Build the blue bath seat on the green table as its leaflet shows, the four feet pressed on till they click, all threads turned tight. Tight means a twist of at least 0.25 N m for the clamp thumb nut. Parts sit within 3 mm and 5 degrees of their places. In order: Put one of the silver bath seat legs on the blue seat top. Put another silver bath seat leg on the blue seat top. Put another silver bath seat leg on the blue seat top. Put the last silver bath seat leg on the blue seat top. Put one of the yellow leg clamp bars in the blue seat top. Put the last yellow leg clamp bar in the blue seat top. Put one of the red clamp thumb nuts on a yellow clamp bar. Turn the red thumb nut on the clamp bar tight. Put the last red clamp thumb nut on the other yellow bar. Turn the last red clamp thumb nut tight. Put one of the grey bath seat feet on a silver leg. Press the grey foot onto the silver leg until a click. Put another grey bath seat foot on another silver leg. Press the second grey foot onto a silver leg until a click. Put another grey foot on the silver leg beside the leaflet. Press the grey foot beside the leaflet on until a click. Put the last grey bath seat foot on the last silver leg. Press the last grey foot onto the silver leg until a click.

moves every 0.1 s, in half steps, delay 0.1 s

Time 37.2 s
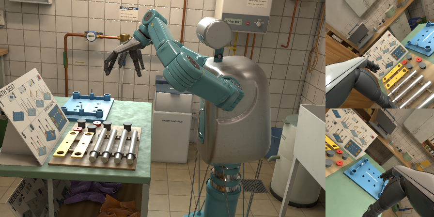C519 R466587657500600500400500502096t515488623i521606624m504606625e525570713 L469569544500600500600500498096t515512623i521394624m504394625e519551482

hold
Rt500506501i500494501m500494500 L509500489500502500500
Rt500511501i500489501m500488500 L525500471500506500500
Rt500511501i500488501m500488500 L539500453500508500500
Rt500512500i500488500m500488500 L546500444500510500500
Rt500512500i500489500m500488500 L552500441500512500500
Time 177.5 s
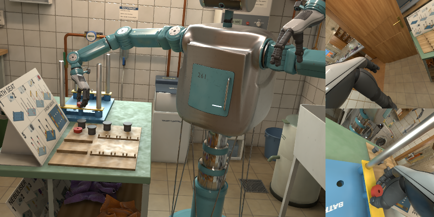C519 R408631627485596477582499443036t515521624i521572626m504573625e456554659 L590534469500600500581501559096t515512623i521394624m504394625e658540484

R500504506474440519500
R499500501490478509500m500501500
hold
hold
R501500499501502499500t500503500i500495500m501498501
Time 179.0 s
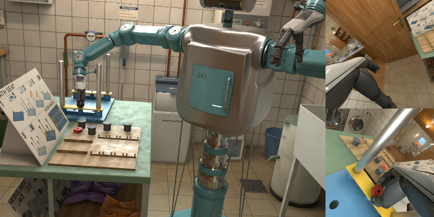C519 R408631626502600500499500400029t515524624i521568626m504569625e461546668 L590534469500600500581501559096t515512623i521394624m504394625e658540484

R494500503493604469500
R496498504492566480500
R498498504496526493500
hold
hold
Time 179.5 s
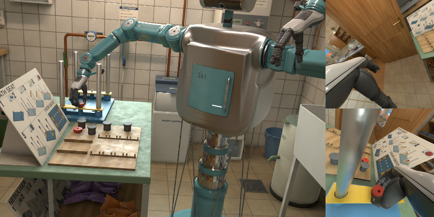C519 R408631626515599491451500413029t514524624i521567625m504569625e464542672 L590534469500600500581501559096t515512623i521394624m504394625e658540484

R497498503501494501500t502512498i499491498m500496499
R494498503503482506500t501504500i500497500m500499500
R499498501505446517500t500499500i500501500m500501500
R501500501507410529500t499499500
R504500502503390533500t498498500i500501500m500502500
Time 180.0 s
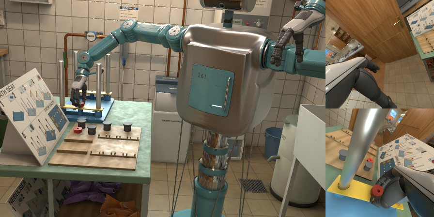C519 R407631626505600498484499401033t516522625i521570626m504570625e462545669 L590534469499600500581501559096t515512623i521394624m504394625e658540484

R504500502497384530500t498498500i500501500m500503500
R504502504493384525500i500501499m500502500
R501502507488388525500
R501502510473392527500
R501504510465402527500
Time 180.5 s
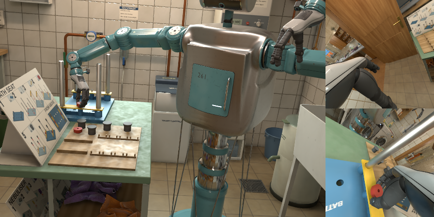C519 R407631627486597481576499436038t514520625i521573625m504572625e455554658 L590534469500600500581501559096t515512623i521394624m504394625e658540484

R501504507474438519500i500499500
hold
Rt501500499i500501500m500501500
Rt501500500
Rt501504500i500498500m500498500
R500500500500502500500t501505500i500496500m500495500
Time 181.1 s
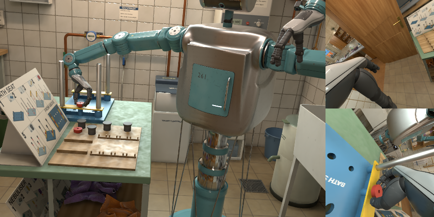C519 R408632627485593466591500459038t514520624i521573625m504573625e454558654 L590534469500600500581501559096t515512623i521394624m504394625e658540484

R500500500503504500500t501505500i500496500
R500500500503508500500t501500500i500501500m500495500
R500500497506516497500t501504499i500498499m501500499
R499498496519548485500t501511498i499494499m501498499
R498498491532582473500t501515497i499491499m500497499
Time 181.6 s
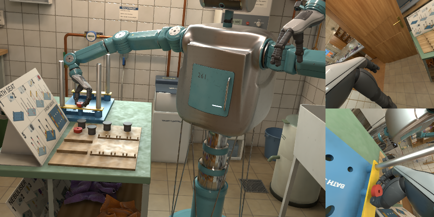C519 R408632627483595472586500449033t515522624i521570625m504570625e455555657 L590534469500600500581501559096t515512623i521394624m504394625e658540484

R498498491530602470500m500496499
R499498493518610472500t501510498i500492498
R497498494508614473500
R494498497504614472500t502512497m500496499
R494498500498612469500t502514497i499492498
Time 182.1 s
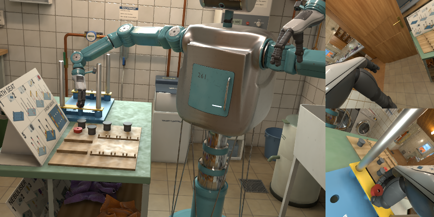C519 R408632627499600500509500400031t514524624i522569625m504570625e461546668 L590534469500600500581501559096t515512623i521394624m504394625e658540484

R493500501493604469500t502515496i499491498m500495499
R496500501492566480500
R497498500496526493500m500496499
Rt502510498i499495499m500498500
Rt502511498i499494499
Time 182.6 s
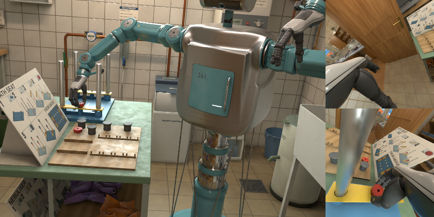C519 R407631626515599492451500413030t515524624i522569625m504569625e463542671 L590534469500600500581501559096t515512623i521394624m504394625e658540484

Rt502513497i499493498m500497499
Rt501510498i500494498
R500500500500494503500t500503500i500498500m500499500
R500500500503482506500t500499500i500501500m500501500
R501500499505448517500t500499500i500502500m500502500
R504500499507412529500t499498500i500502500m500502500
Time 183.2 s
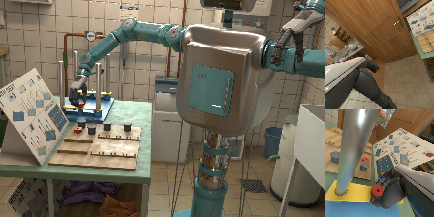C519 R407631626510599496467499406034t515522624i521571626m504570625e462543670 L590534469499600500581501559096t515512623i521394624m504394625e658540484

R507500499504392531500i500502500m500502500
R506500503499388528500
R504502504492388524500i500501500m500501500
R503502506486388523500
R501504507475392529500m500501500
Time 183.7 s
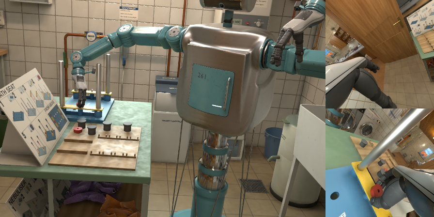C519 R408631627489599492553499415037t515521625i521573626m504572625e457553661 L590534469500600500581501559096t515512623i521394624m504394625e658540484

R501504510466404528500
R501504507474440519500
R501502501490476507500
R500500500
hold
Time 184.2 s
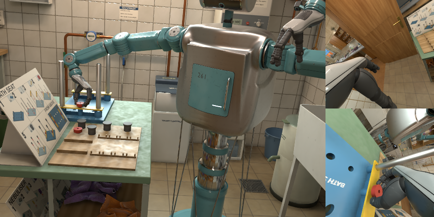C519 R408632627485593466591500458038t515521625i521573626m504573625e455558655 L590534469500600500581501559096t515512623i521394624m504394625e658540484

Rt500504500i500497500m501498501
R500500500500504500500t500506500i500494500m501496501
R500500500503506500500m500495500
R500500500503508500500t501500500i500499500m500494500
R499500499506516497500t501505499i499496499m500498499
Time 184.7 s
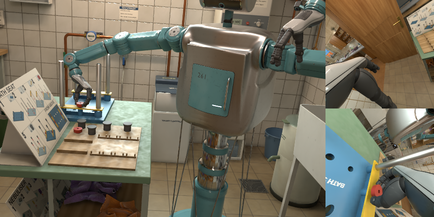C519 R408632627483593468589500455033t514522625i522570626m504570626e455557656 L590534469499600500581501559096t515512623i521394624m504394625e658540484

R499500496519544485500t501512497i499492498m500497498
R498498491531576474500t502518496i499489497m500496498
R498498491528596471500t502515497
R497498494518606475500t503516496i500489497m500495499
R499498496508608476500i499488497
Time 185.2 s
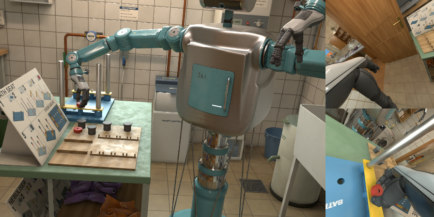C519 R407632627491600497541500409030t514524624i521570626m504569625e458550664 L590534469500600500581501559096t515512623i521394624m504394625e658540484

R497498497504608475500i499488497
R496498498498606469500
R494498500494598470500
R496498501494562481500
R499498501496524493500
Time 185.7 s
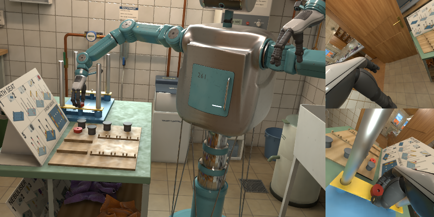C519 R407632626512599495462500408030t514524624i521570626m504569625e462542670 L590534469500600500581501559096t515512623i521394624m504394625e658540484

hold
hold
R500498500501494501500t502512497i500491498m500497499
R501498499503482506500t501504500i500497500m500499500
R504498499505446517500t500499500i500501500m500501500
